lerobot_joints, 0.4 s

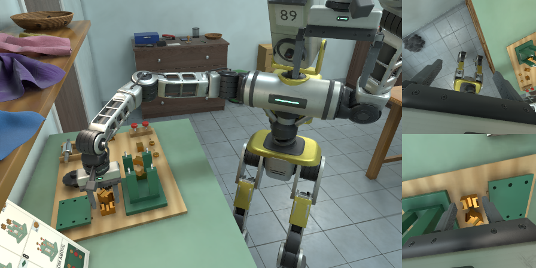R joints 100 53 -113 64 -78 79 143, 525 -429 887, 0 0 -100, 71 -70 0, 55. L joints 160 4 -139 55 -17 111 -148, 392 95 1305, 0 0 -100, 0 -100 0, 110. Torso joints 366. Base. Camera 969 80 1486, -78 -35 -51, -40 91 0
{"right_j1.pos": 100.1, "right_j2.pos": 53.0, "right_j3.pos": -113.4, "right_j4.pos": 63.6, "right_j5.pos": -77.8, "right_j6.pos": 79.3, "right_j7.pos": 142.8, "right_grip.pos": 50, "left_j1.pos": 159.9, "left_j2.pos": 4.0, "left_j3.pos": -139.0, "left_j4.pos": 55.3, "left_j5.pos": -17.1, "left_j6.pos": 110.7, "left_j7.pos": -147.7, "left_grip.pos": 100, "t1.pos": 365.7, "forward.pos": 0.0, "left.pos": 0.0, "turn_left.pos": 0.0}

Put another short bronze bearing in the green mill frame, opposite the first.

{"right_j1.pos": 98.1, "right_j2.pos": 52.7, "right_j3.pos": -113.4, "right_j4.pos": 63.2, "right_j5.pos": -78.0, "right_j6.pos": 77.4, "right_j7.pos": 142.5, "right_grip.pos": 50, "left_j1.pos": 159.8, "left_j2.pos": 3.9, "left_j3.pos": -139.0, "left_j4.pos": 55.3, "left_j5.pos": -17.1, "left_j6.pos": 110.7, "left_j7.pos": -147.7, "left_grip.pos": 100, "t1.pos": 365.7, "forward.pos": 0.0, "left.pos": 0.0, "turn_left.pos": 0.0}
